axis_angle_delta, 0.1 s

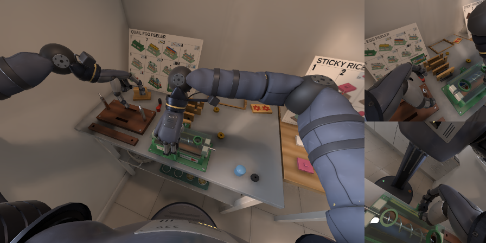R 340 58 118, 0 0 -100, -97 25 0, 19, tips 16 28 124, 24 62 125, 7 63 125, -10 42 56, -22 41 51. L 483 228 193, -17 -39 -91, -91 42 0, 64, tips 15 -7 124, 24 -86 125, 7 -86 126, -10 -40 66, -22 -39 59. Base. Head 6 52. Camera 124 8 542, 61 7 -79, 11 -99 0

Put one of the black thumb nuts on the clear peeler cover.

right position: 0.0 0.0 -0.1; rotation: 0.00 0.00 -1.00 10.5; gripper: 0.5; thumb: 0.0 1.4 -0.4; index: -0.1 -0.7 -0.2; middle: 0.0 -0.7 -0.3; ring: 0.0 0.0 0.0; little: 0.1 -0.1 0.1
left position: 0.0 0.0 0.0; gripper: 6.5; thumb: -0.1 0.0 0.0; index: 0.0 0.0 0.0; middle: 0.0 0.0 0.0; ring: 0.0 -0.1 -0.1; little: 0.0 0.0 0.0
